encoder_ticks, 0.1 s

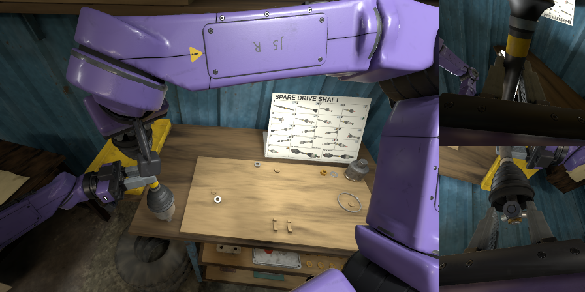R joints 145 26 78 111 78 86 -134, 453 5 480, 63 15 -77, -24 97 -1, 42. L joints 83 47 80 94 23 -61 -93, 492 10 290, -16 -99 1, 99 -16 0, 25. Torso joints 835. Base. Head -23 45. Camera 127 -32 714, 65 -28 -71, -40 -92 0
3695,2348,2938,3307,2931,3027,522,42,2990,2579,2956,3117,2310,1353,985,25,835,0,0,2048,1782,2560

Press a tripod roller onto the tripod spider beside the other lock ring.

3732,2330,2964,3196,3000,3113,477,60,2988,2580,2958,3118,2313,1352,983,15,835,0,0,2048,1783,2560
